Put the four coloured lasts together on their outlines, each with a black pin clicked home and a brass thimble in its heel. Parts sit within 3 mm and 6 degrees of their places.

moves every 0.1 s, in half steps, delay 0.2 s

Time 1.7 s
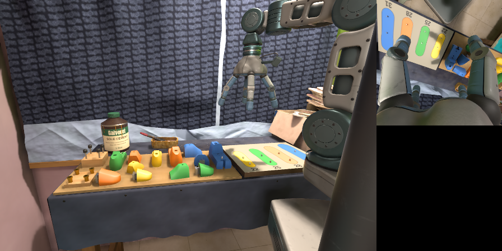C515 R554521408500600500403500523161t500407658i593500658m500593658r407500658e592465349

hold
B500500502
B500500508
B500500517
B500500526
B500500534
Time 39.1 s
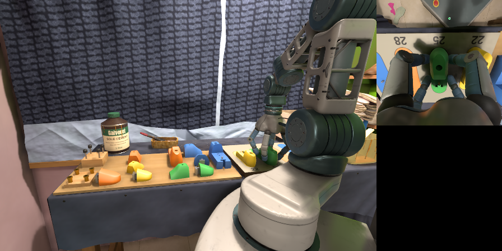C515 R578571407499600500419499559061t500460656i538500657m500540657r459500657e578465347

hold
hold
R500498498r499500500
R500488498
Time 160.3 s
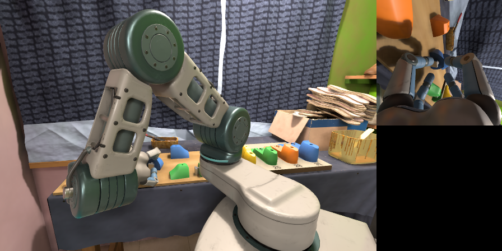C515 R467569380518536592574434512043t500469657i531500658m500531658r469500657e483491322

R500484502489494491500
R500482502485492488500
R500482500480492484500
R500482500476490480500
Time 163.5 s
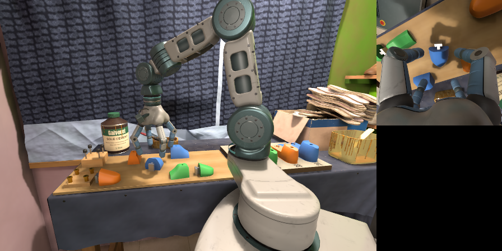C515 R470563401501600503446498584099t500441657i559500658m500559658r441500658e529467371

R500504504
R500502502498500500500
hold
hold
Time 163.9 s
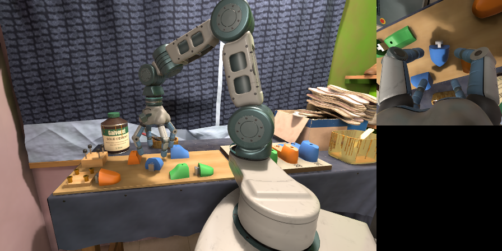C515 R470563402501600500443500582099t500441657i559500658m500559658r441500658e528467372

hold
R498504502500498500500
R498508504
R500510502
R500512500
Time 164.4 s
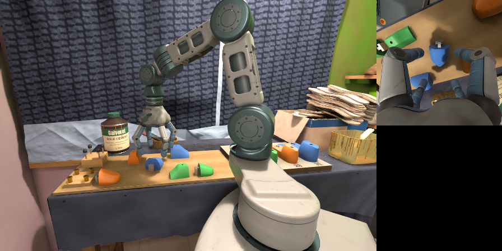C515 R470564402501600500443500582099t500441657i559500658m500559658r441500658e528468373

R500518500
R500526500
R500530500
R500530500
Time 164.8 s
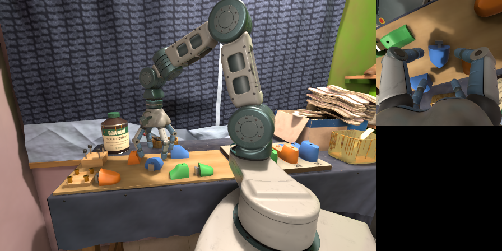C515 R470567402501600500442500582099t500441657i559500658m500559658r441500658e526468374

R500526500
R502524500
R500518500
R500514500m500499500r501500500
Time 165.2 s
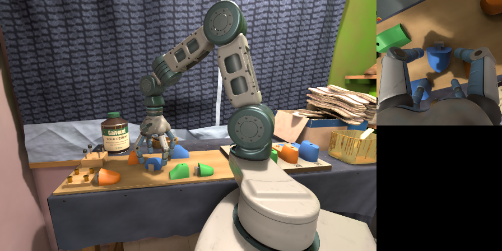C515 R470573402501600500442500582099t500441657i559500658m500559658r441500658e523469375

R500510502t500506500i492500499m500491499r509500499
Rt500505500i495500500m500495500r505500500
R500502504t500512500i488500500m500488500r512500500
Rt500503500i496500500m500496500r504500500
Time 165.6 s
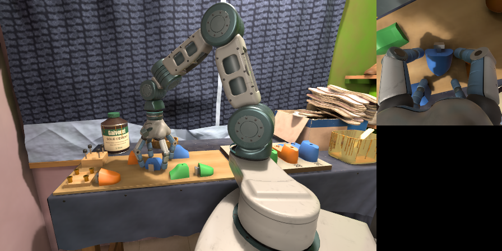C515 R470576403501600500442500582093t500444657i556500657m500555657r445500657e522470376

Rt500509499i485500498m500486498r514500498
R500500502t500515497i474500494m500477494r523500494
Rt500519495i469500491m500474492r526500492
hold
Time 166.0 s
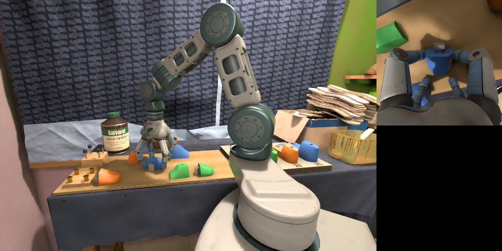C515 R470576403500600500442500582073t500449657i550500658m500541656r460500656e522470376

Rt500523494i467500489m500487495r513500495
Rt500523495i467500490m500493499r506500499
Rm500496499
R500494500
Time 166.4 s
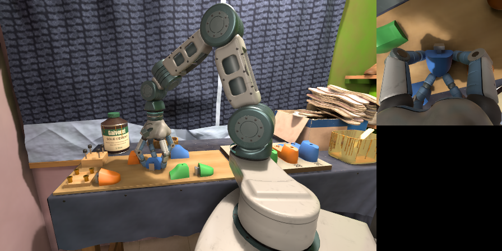C515 R470576403500600500442500582055t500450657i550500657m500524650r476500650e522470376

R500482500
R502462500t500521495i468500491m500497499r503500499
R506440501i469500491m500498499r502500499
R521430506500498500500t500520496i470500492m501499500r501500500
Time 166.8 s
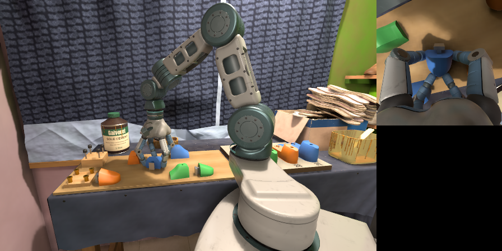C515 R471572403500600500442500582055t500450657i550500657m500524651r476500652e524469375

R539432512500496500500t500519496i471499492m501499500
R560444520500496500500m501499500
R579460524500496500500
R593478528500494500500
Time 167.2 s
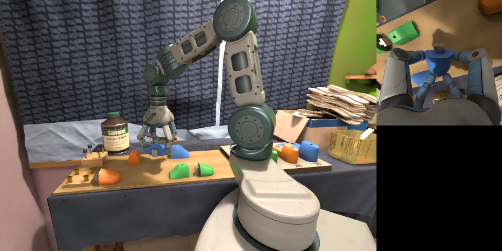C515 R476560405500600500441500581056t500450657i550500658m500525652r475500652e535466371

R602490530500492500500t500518496i472499492m501499499r501499499
R604496531500492500500i472499493m501499500
R604500531500494498500i473499493m501500500r500499500e559502486
R604500533500494498500t500519496i472499492m501499499r501499499
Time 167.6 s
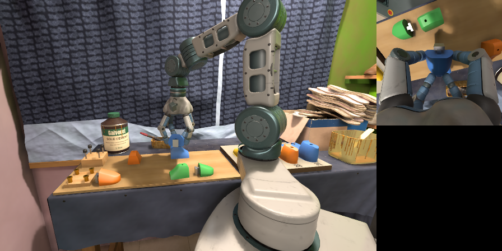C515 R496556411499600501437499578056t500450657i550500657m500525652r475500652e549465366

R606500531500494498500i471499492m501497499r502499499
R604498531500494500500i471499492m501497499r502499499
R604500531500494500500t500520496i470499492m502497499r503499499
R604500531500492498500i470499492m502497499r503499499
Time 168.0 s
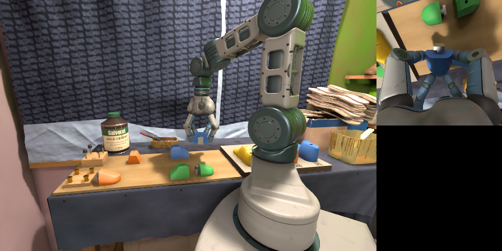C515 R521556418500600500433499574056t500450657i550500658m500524652r475500652e560465363

R604500531500492498500i470499492m502497499r502499499
R604500531500494498500t500519496i471499492m502498499r502499499
R604500531500494500500i471499492m502499499r501499500
R604498531500494500500i472499492m502499499r501499500
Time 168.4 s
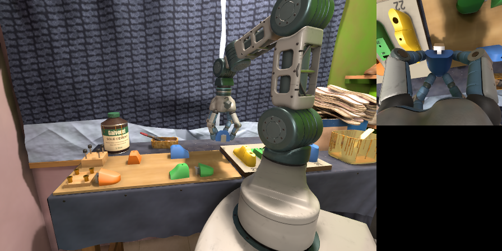C515 R543556425500600500429500571056t500450657i550500658m500524652r475500651e566466361

R604498531500494498500t500518496i472499492m502499499r500499500
R604500531500494498500i472499492m502498499r501499499
R604500531502492498500t500519496i471499492m502498499r502499499
R604500531502492500500i470499492m502497499r503499499
